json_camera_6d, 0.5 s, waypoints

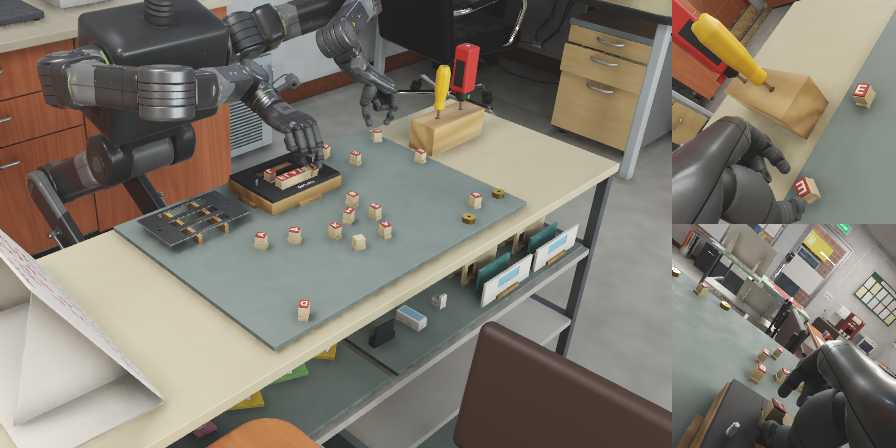R -50 -125 1587, 29 94 18, 64 -5 -77, 15, tips 15 26 125, 15 68 125, 7 44 74, -10 40 66, -22 39 59. L 98 -240 1804, -4 85 52, -96 11 -25, 14, tips 15 -26 125, 15 -68 125, 6 -43 74, -10 -40 66, -21 -39 59. Base. Camera 793, 4 -85 -52
{"right": {"position": [-0.050, -0.125, 1.587], "rotation": [0.712, -0.338, 0.616, 0.640, -0.049, -0.766], "gripper": 0.015, "thumb": [0.015, 0.026, 0.125], "index": [0.015, 0.068, 0.125], "middle": [0.007, 0.044, 0.074], "ring": [-0.010, 0.040, 0.066], "little": [-0.022, 0.039, 0.059]}, "left": {"position": [0.098, -0.240, 1.804], "rotation": [0.268, 0.512, -0.816, -0.963, 0.107, -0.249], "gripper": 0.014, "thumb": [0.015, -0.026, 0.125], "index": [0.015, -0.068, 0.125], "middle": [0.006, -0.043, 0.074], "ring": [-0.010, -0.040, 0.066], "little": [-0.021, -0.039, 0.059]}, "base": [0.000, 0.000, 0.000]}

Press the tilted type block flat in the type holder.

{"right": {"position": [-0.050, -0.137, 1.580], "rotation": [0.711, -0.338, 0.617, 0.640, -0.052, -0.767], "gripper": 0.015, "thumb": [0.015, 0.026, 0.125], "index": [0.015, 0.068, 0.125], "middle": [0.006, 0.044, 0.073], "ring": [-0.010, 0.040, 0.066], "little": [-0.021, 0.040, 0.059]}, "left": {"position": [0.097, -0.241, 1.804], "rotation": [0.268, 0.512, -0.816, -0.963, 0.107, -0.249], "gripper": 0.014, "thumb": [0.015, -0.026, 0.125], "index": [0.015, -0.067, 0.125], "middle": [0.006, -0.044, 0.075], "ring": [-0.010, -0.040, 0.066], "little": [-0.022, -0.039, 0.059]}, "base": [0.000, 0.000, 0.000]}
